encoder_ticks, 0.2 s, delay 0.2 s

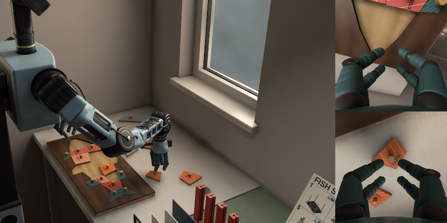R joints 37 10 -44 62 31 -86 -42, 517 -121 875, 0 0 -100, 30 95 0, 24, tips 19 -20 131, 19 20 131, -19 20 131, -19 -19 131. L joints -31 36 0 126 30 -90 37, 273 308 898, 0 0 -100, -96 -29 0, 23, tips 19 20 131, 19 -19 131, -19 -19 131, -19 19 131. Torso joints 862. Base. Camera -293 -1372 1872, 50 74 -44, 84 -55 3
2466,2166,1552,2754,2405,1075,1574,24,19,-20,131,19,20,131,-19,20,131,-19,-19,131,1694,2455,2053,3484,2392,1028,2465,23,19,20,131,19,-19,131,-19,-19,131,-19,19,131,862,0,0,2048

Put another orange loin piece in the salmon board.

2466,2152,1547,2707,2398,1113,1565,24,19,-21,132,19,20,131,-19,20,131,-19,-19,131,1695,2455,2053,3483,2392,1028,2464,23,19,20,131,19,-20,131,-19,-19,131,-19,18,131,862,0,0,2048
